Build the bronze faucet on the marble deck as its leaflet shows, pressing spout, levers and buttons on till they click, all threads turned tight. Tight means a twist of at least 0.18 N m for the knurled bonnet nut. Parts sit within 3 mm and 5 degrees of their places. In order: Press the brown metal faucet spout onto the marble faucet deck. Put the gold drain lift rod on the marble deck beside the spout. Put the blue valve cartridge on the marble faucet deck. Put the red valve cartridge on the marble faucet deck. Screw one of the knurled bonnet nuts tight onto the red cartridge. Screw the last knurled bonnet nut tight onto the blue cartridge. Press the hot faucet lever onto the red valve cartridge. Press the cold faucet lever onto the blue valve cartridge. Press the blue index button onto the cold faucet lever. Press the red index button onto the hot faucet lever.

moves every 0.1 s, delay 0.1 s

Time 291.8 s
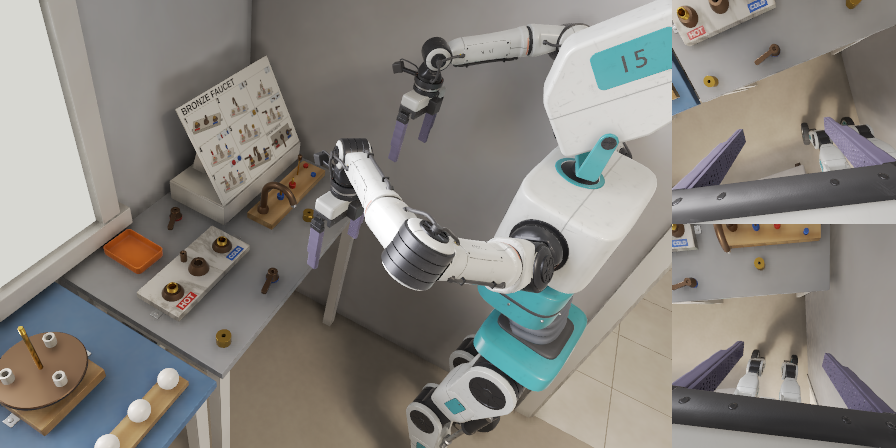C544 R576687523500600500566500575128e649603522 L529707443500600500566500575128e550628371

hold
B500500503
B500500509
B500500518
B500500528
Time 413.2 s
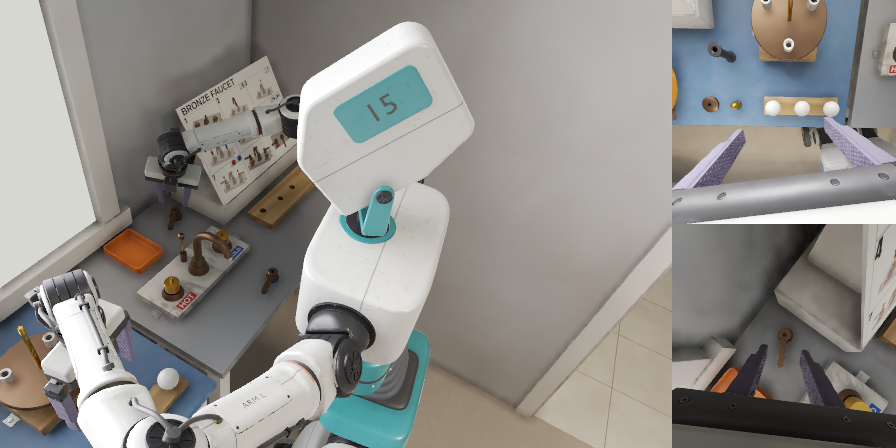C544 R421750514485593535599514504053e501670512 L430716354500600500532500595128e476637296

R498523506
R499511500
hold
hold
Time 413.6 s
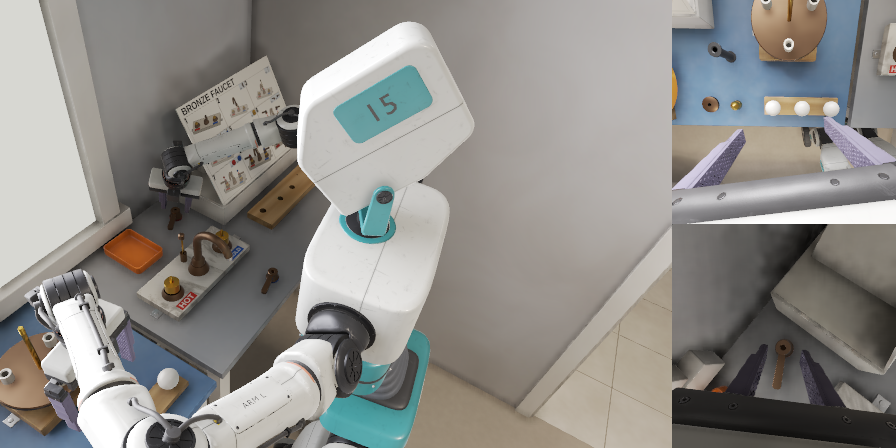C544 R421758517484592537599515505053e500673511 L430716354500600500532500595128e476637296

R499504501
R498508503
R497514505500499500500
R497517506
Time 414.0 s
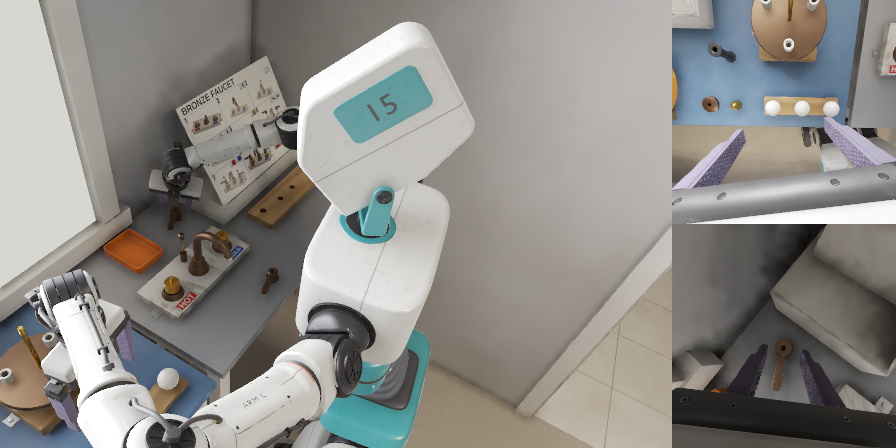C544 R420760518484592537599516505053e500675510 L430716354500600500532500595128e476637296

R498516506
R498510504
R499505502
hold
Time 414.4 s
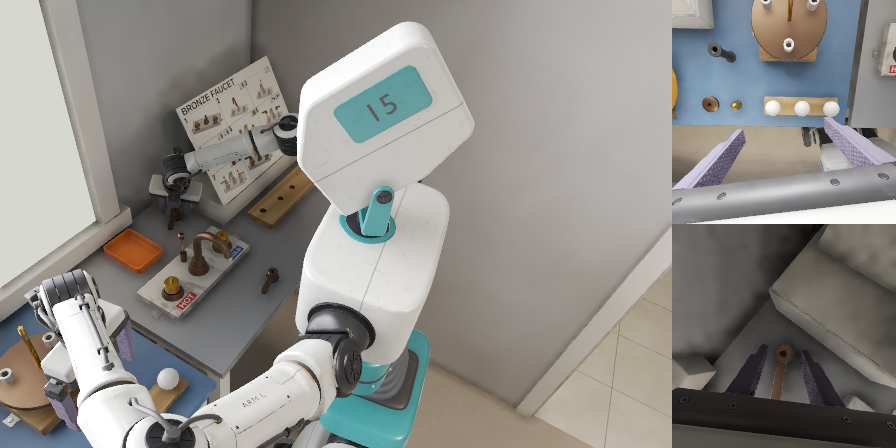C544 R419766520484592537599515506053e499678509 L430716354500600500532500595128e476637296

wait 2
R500500500500500500460
R500500500500500500460
R500500500500500500460
hold
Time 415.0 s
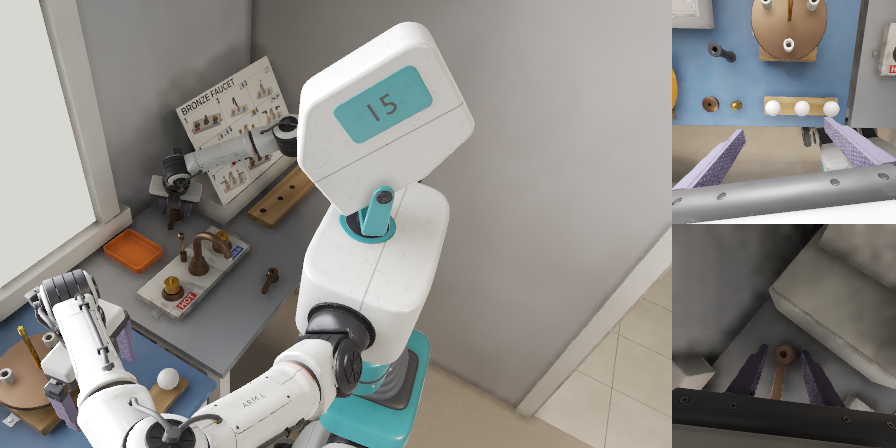C544 R419766520484592537599515506053e499678509 L430716354500600500532500595128e476637296

R500500500500500500460
R500500500500500500469
hold
hold
R500500500
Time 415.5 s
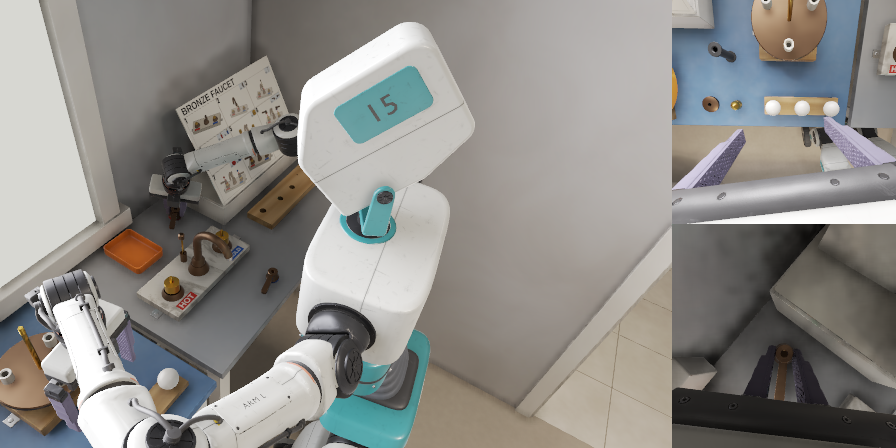C544 R419765520484591537599515506028e499678509 L430716354500600500532500595128e476637296

R500493500
R500482500
R500471500
R501465494500501500500e501477502 Le500501500
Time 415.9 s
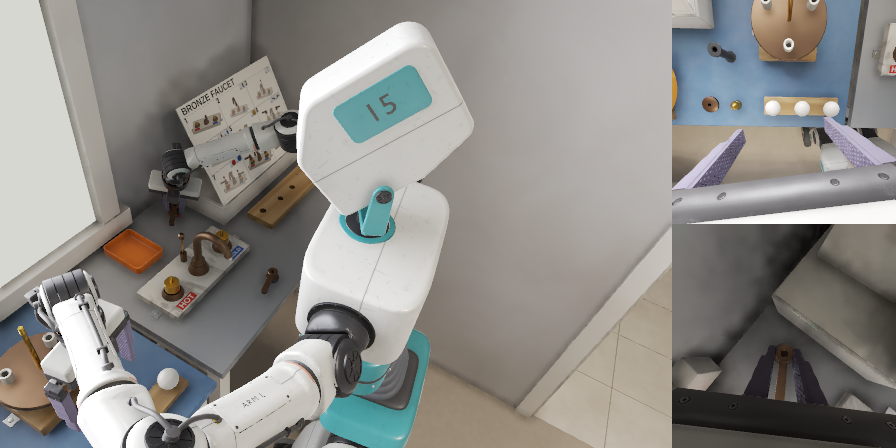C544 R419760520483591537599516506027e500676510 L430716354500600500532500595128e476637296

R504460484500504499500
R506459471500507498500
R508462459500509497500
R509468451500510496500
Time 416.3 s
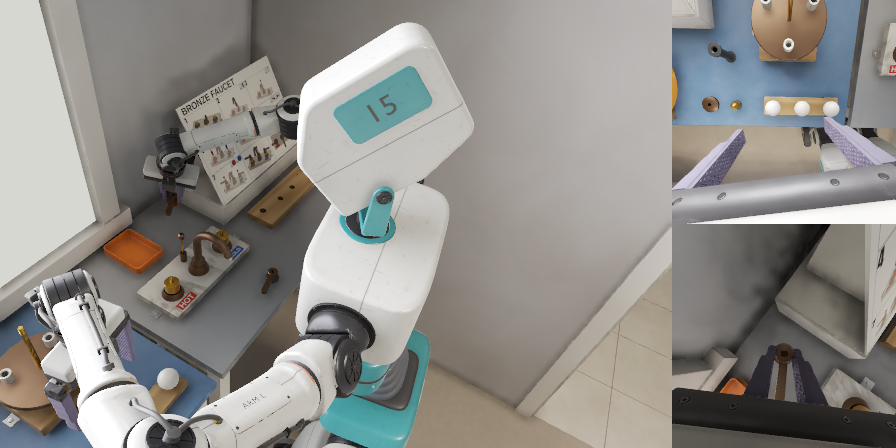C544 R421743511487592538599514499027e500665510 L430716354500600500532500595128e476637296

R510473447500511496500
R511477445499512496500
R511481443499513496500
R511486442499513496500
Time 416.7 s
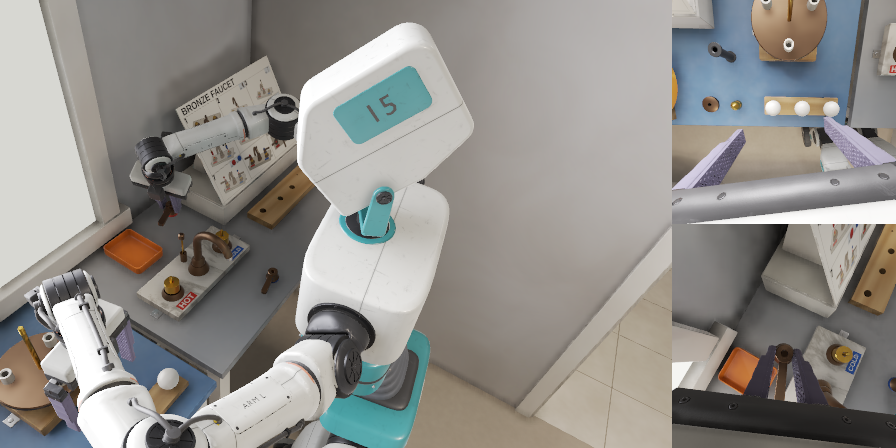C544 R426732488499592538598509482027e493659499 L430716354500600500532500595128e476637296

R511491441499513497500
R511498441499512497500
R511506441499512496500
R510516448499511497500
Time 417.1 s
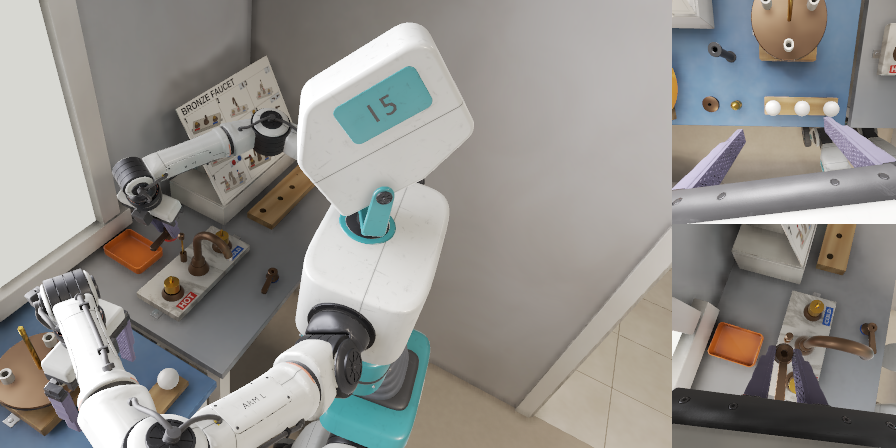C544 R431729462511592536593503463027e487659482 L430716354500600500532500595128e476637296

R508528460499509498500
R505530475499505499500
R502524488499502500500
R500514496
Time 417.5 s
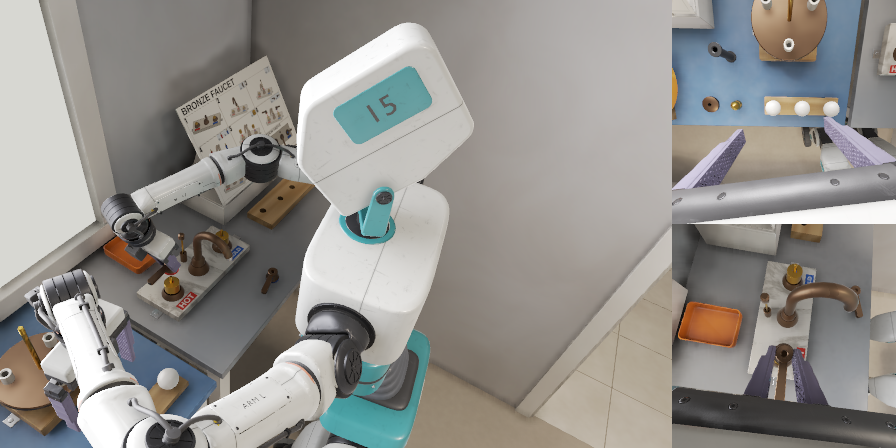C544 R435740447518592534588500453027e484667467 L430716354500600500532500595128e476637296

R500506500
hold
hold
hold
R499504500500502500500
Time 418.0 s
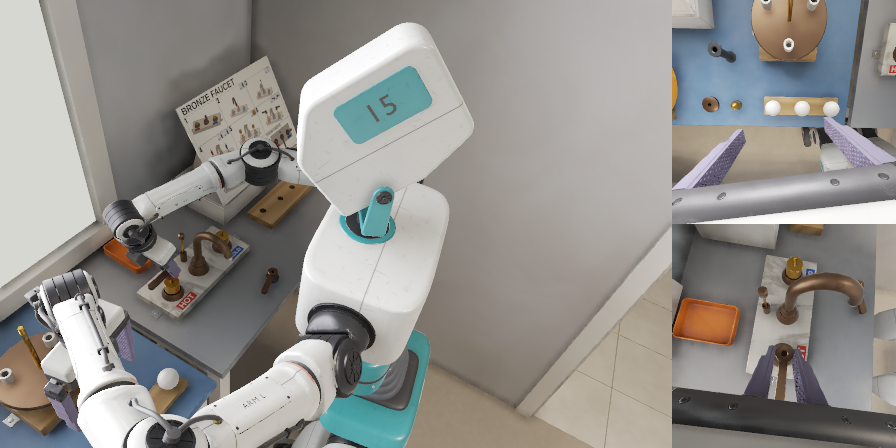C544 R435743447518593534588500453027e483669467 L430716354500600500532500595128e476637296

R499508500499503501500
R500512499
R501513500500501500500
R501514501
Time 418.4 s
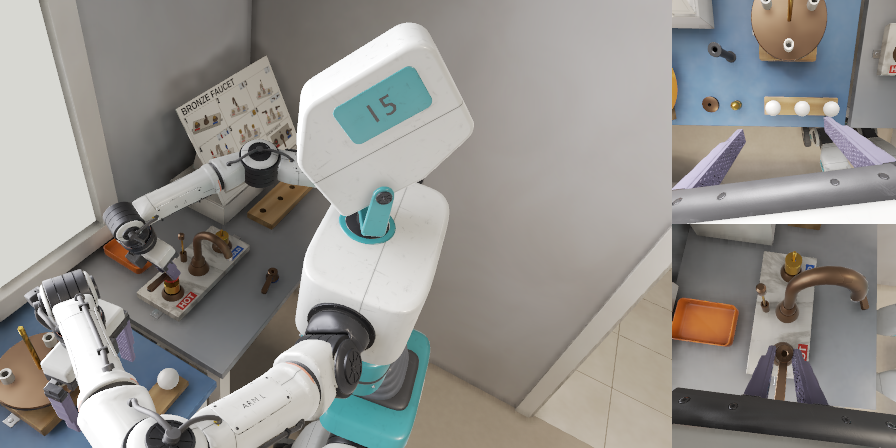C544 R434746447518593532587501450027e483671467 L430716354500600500532500595128e476637296

R501512501
R501511502
R501514502
R502517503
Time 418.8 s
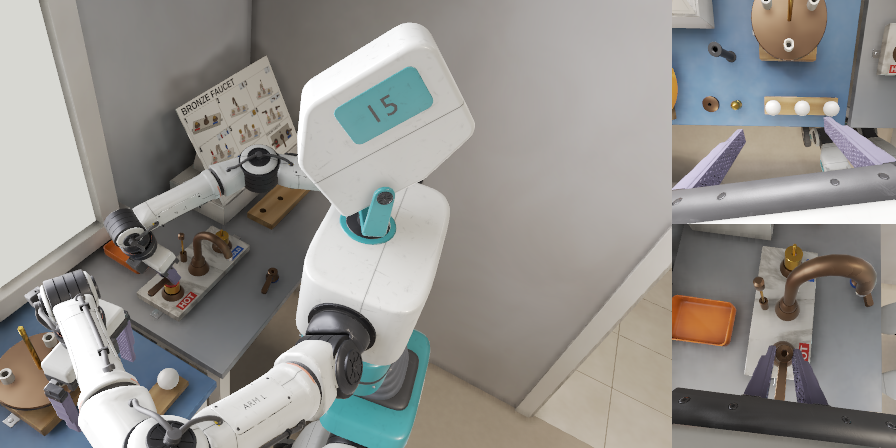C544 R434749446518593533587501450027e483673466 L430716354500600500532500595128e476637296

R502520503
R502520504
hold
hold
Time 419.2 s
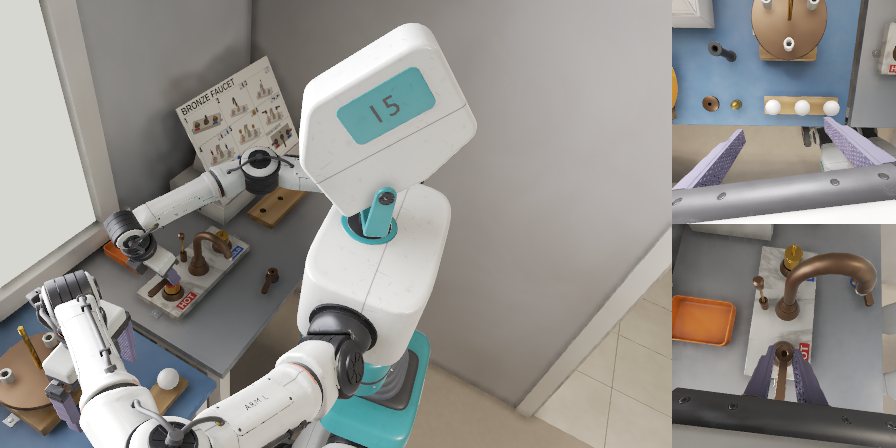C544 R434749446518593533586501450028e483673465 L431716354500600500532500595128e476637296

R502517503
R502513503
R501509503
R501505502
R501501502
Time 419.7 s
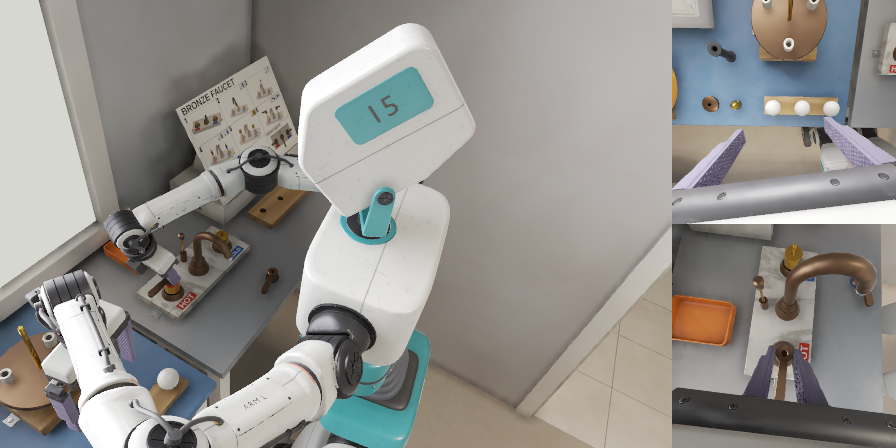C544 R434749446518593533586501450028e483673466 L430716354500600500532500595128e476637296

R501498502
hold
hold
R501498502501500500525
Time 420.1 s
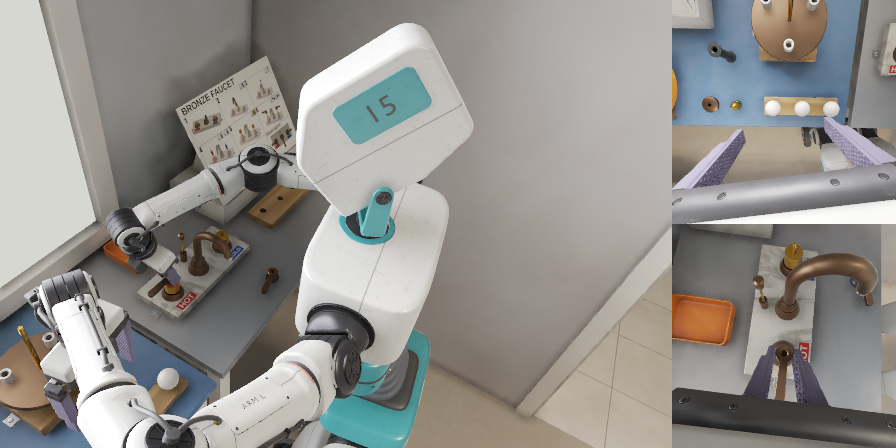C544 R434749446518593532586501450028e483673467 L430716354500600500532500595128e476637296

hold
hold
hold
R500499500
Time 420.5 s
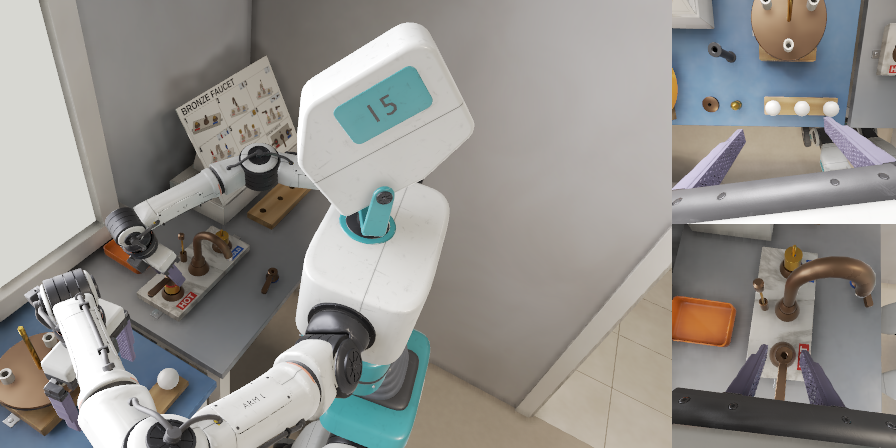C544 R435749447518593532586501450053e483672467 L430716354500600500532500595128e476637296

R500493500
R501484500
R505471502499499500500
R511460504498498501500
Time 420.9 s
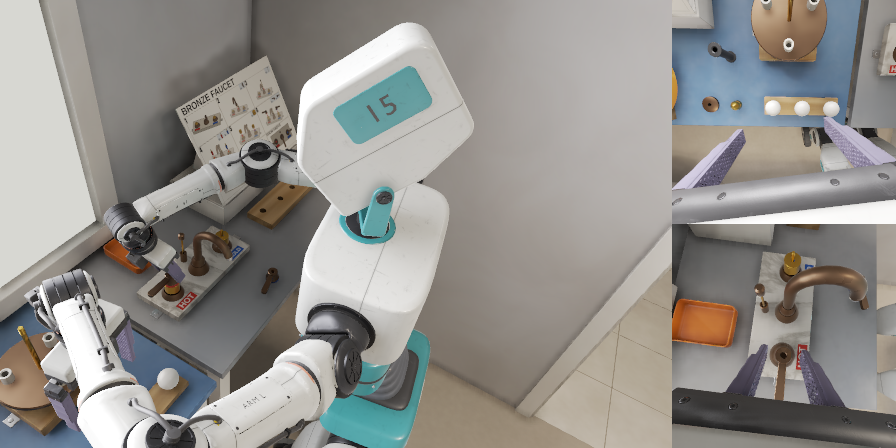C544 R435744447518593533587501450053e483670467 L430716354500600500532500595128e476637296

R522458508496497502500
R532461512495496502500
R540466516494495502500
R547472517492494502500
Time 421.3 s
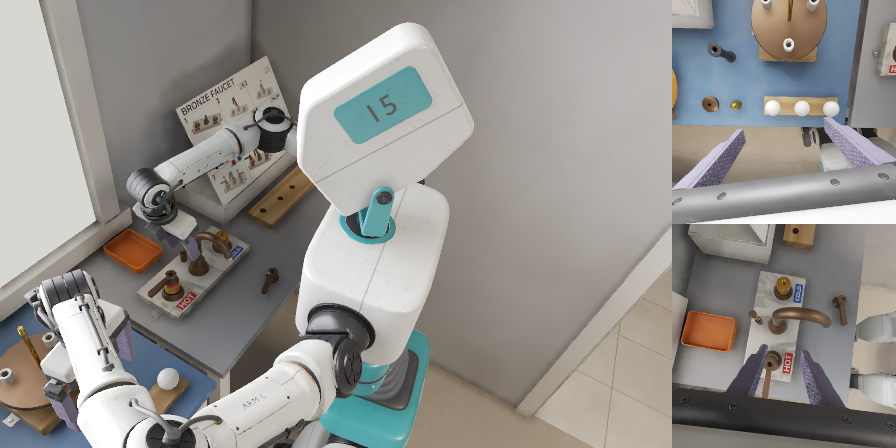C544 R445726451512595528589502455053e487658484 L430716354500600500532500595128e476637296

R552480519491493502500
R554489520491493502500
R555500520491493502500e544501552
R555510520491493502500
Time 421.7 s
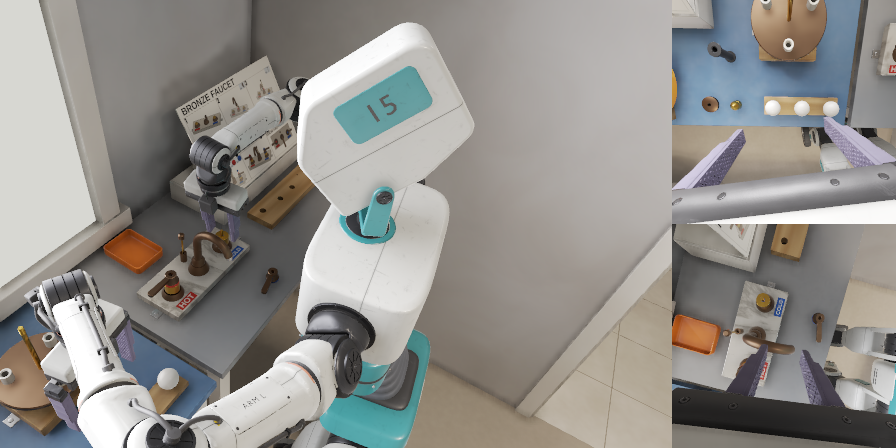C544 R467719460504599516594502465053e502653510 L430716354500600500532500595128e476637296

R551523518492493501500
R546535516492494500500
R537545513493495500500
R528551509495496500500
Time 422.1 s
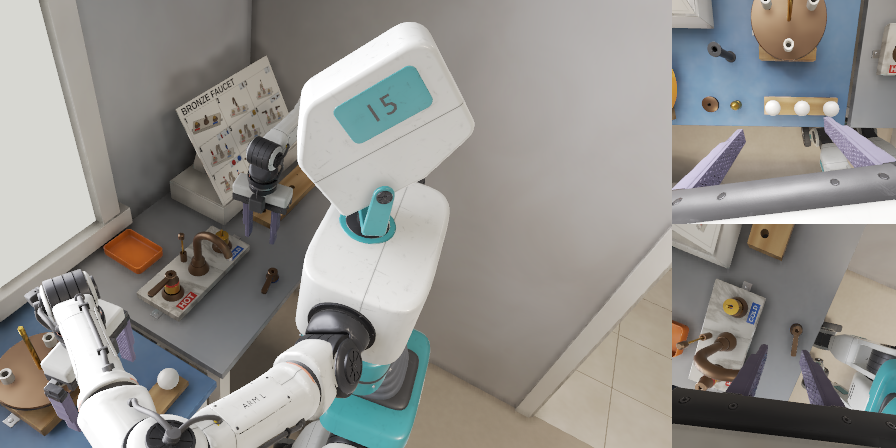C544 R488730468500600504597501474053e522660529 L430716354500600500532500595128e476637296

R519553506
R511551503498499500500e510522504 Le500501500
R505539502
R502525501
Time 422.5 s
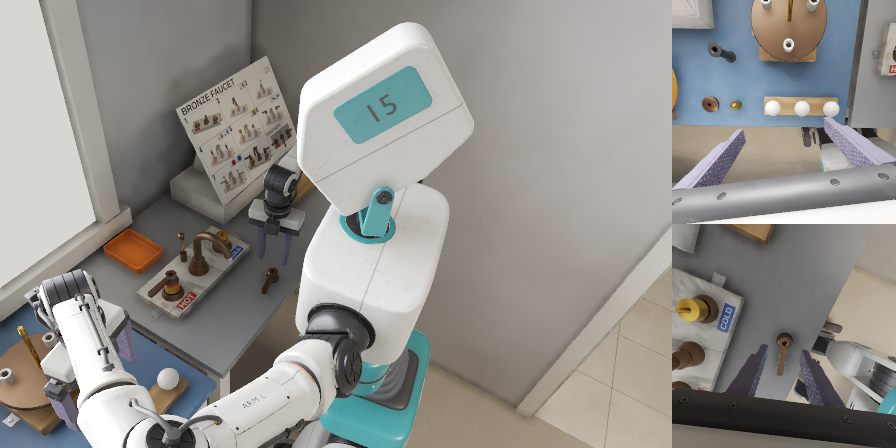C544 R495752470500600500597500477053e532672535 L430716354500600500532500595128e476637296

R501512500
R500504500
hold
hold
R499504500
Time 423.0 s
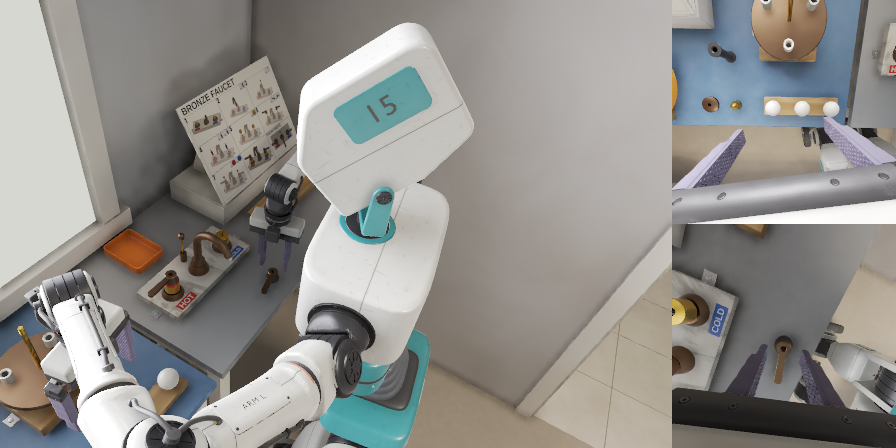C544 R496757471500600500597500477053e532675535 L430716354500600500532500595128e476637296

R499509500
R500515500
R500519500500501500500
R499516500
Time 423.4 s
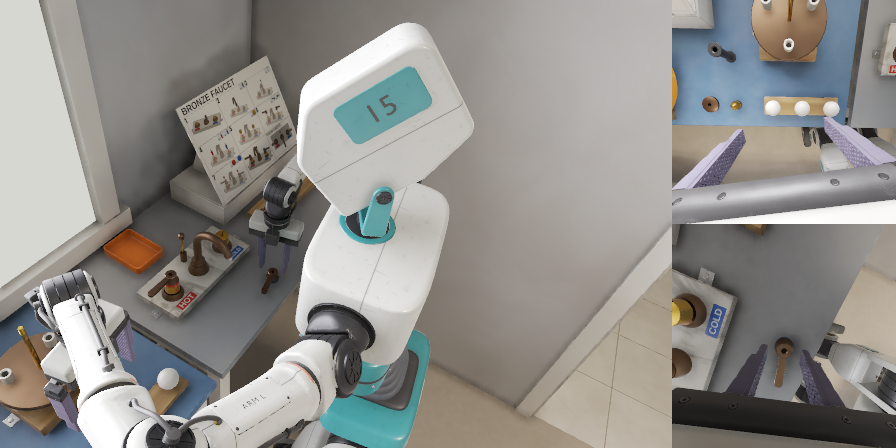C544 R495761471500600500597500477053e532677534 L430716354500600500532500595128e476637296

R500511500
hold
R500502500
hold
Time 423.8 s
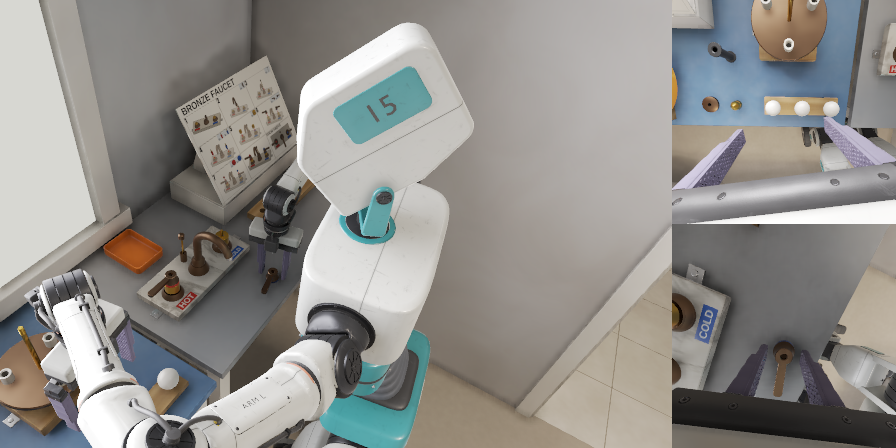C544 R495766471500600500597500476053e531679534 L430716354500600500532500595128e476637296

hold
R500500500500500500460
R500500500500500500460
R500500500500500500460
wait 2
R500499500500500500464
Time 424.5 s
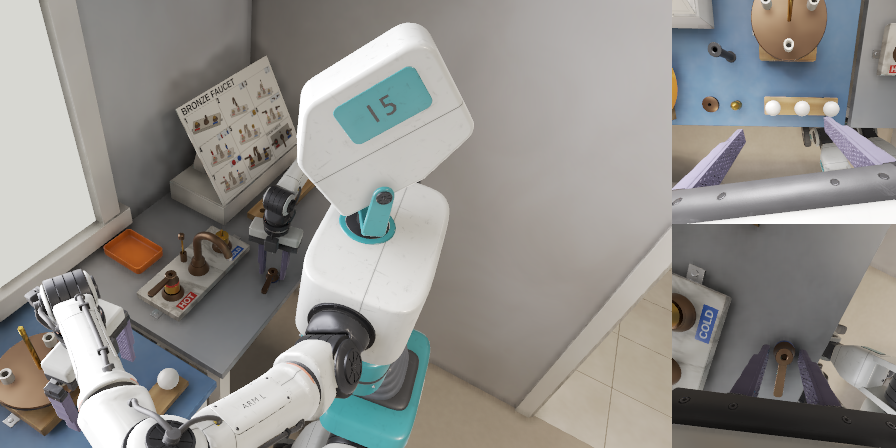C544 R495766471500600500597500476036e531679534 L430716354500600500532500595128e476637296

hold
hold
R500500500
R499493500500501500500
R498484501500505500500
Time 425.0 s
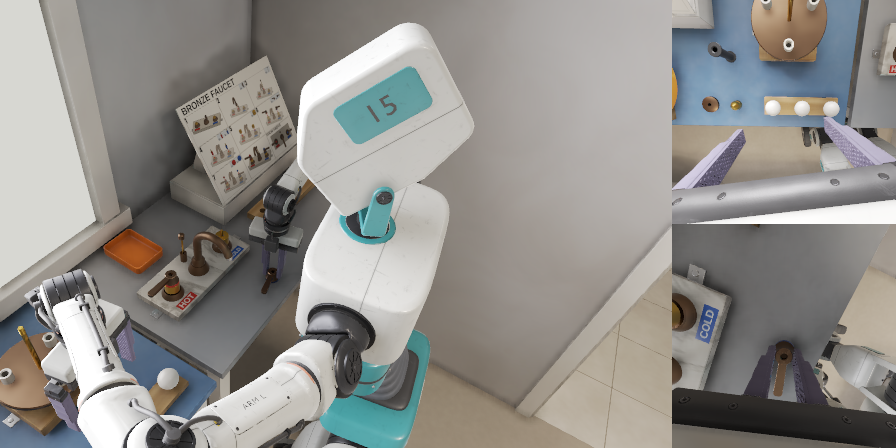C544 R495766471500600500597500476028e531679534 L430716354500600500532500595128e476637296

R493475504500520500500
R486471507500535500500e500485501
R483474510500543499500
R482479510500546499500
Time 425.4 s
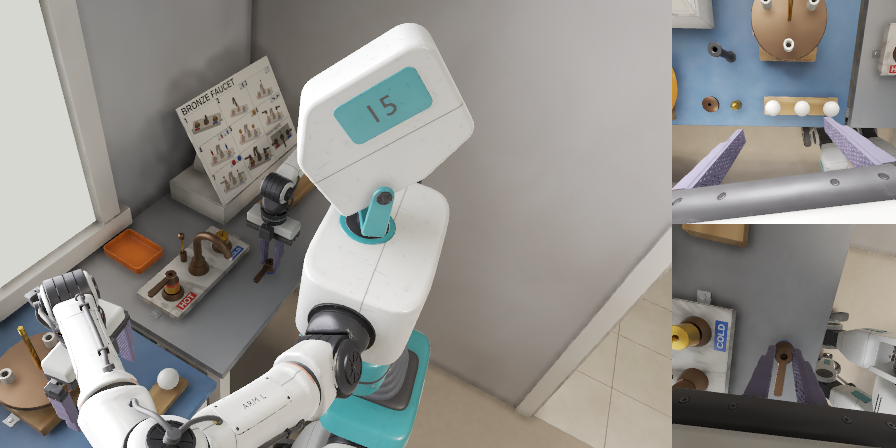C544 R492756472500600500586500450028e532675535 L430716354500600500532500595128e476638296

R482484510500548500500
R482486510501548500500
R482488510501548500500
R482489510500547501500e496494498
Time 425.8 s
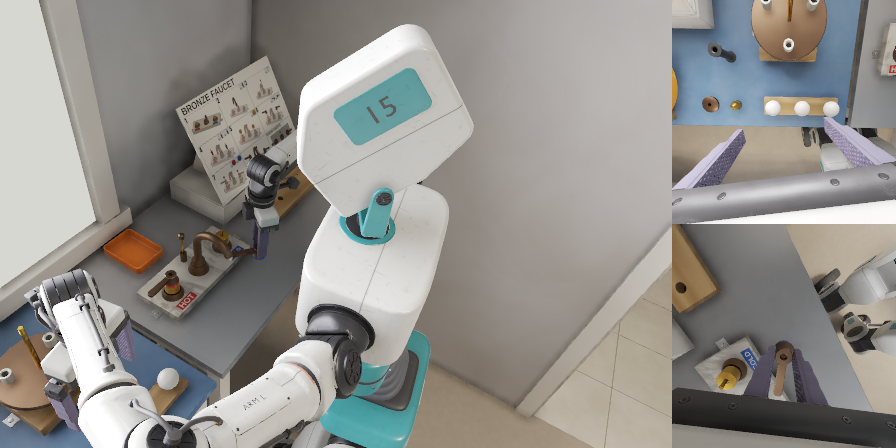C544 R483748477501600500524500403027e531672534 L430716354500600500532500595128e476638296

R482490510500547501500
R482491510500548500500
R482492509500548500500
R482493510501547500500
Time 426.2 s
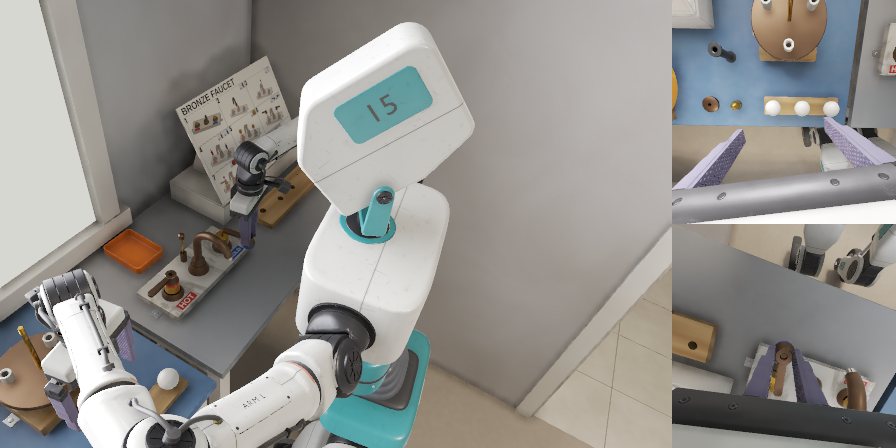C544 R475744481500600499453500412027e529671533 L430716354500600500532500595128e476637296

R482494510501547500500e492495496
R482494510500548501500
R482495510500548501500
R482497510500548500500
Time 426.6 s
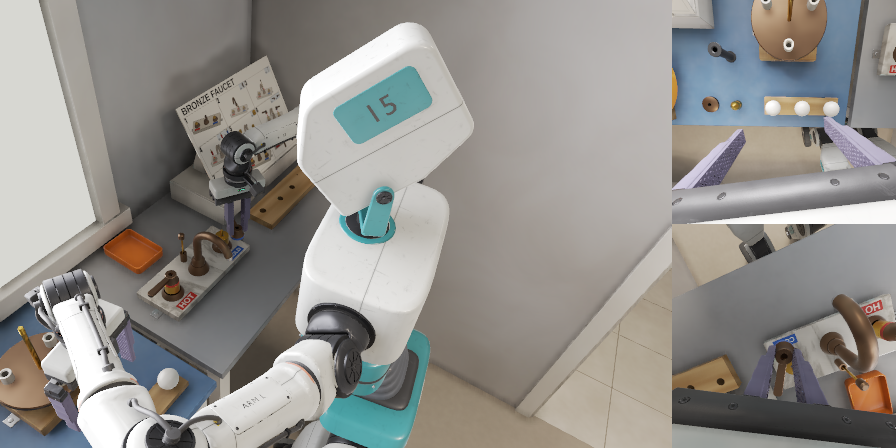C544 R467741486500600500406500465027e526670532 L430716354500600500532500595128e476637296

R482499510501548500500
R482500510501546500500
R486504507500536501500
R491507505500524501500e497500498
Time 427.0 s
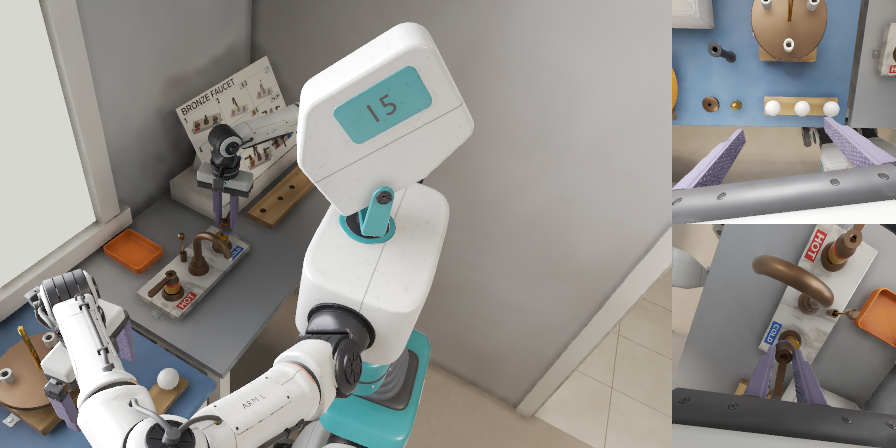C544 R460741489500600500403500526027e523670530 L430716354500600500532500595128e476637296

R496505503500512500500
hold
hold
R500503499
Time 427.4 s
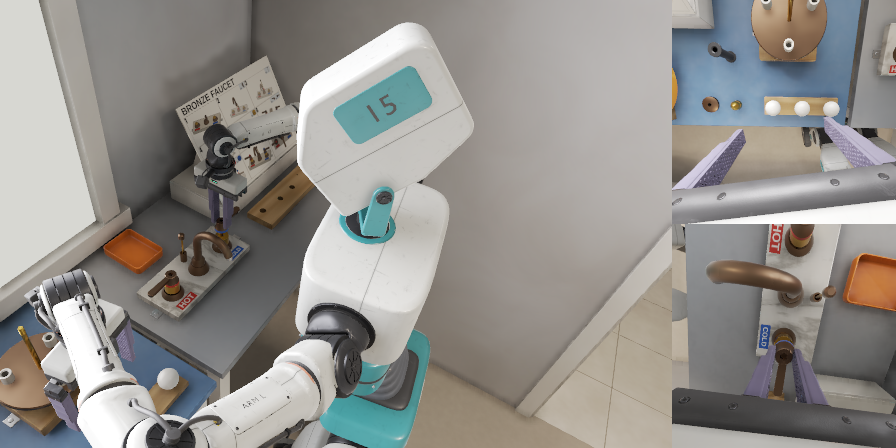C544 R458743490500600500412500547027e522670530 L430716354500600500532500595128e476637296

R500508499
R500512499
R500513500
R501514499
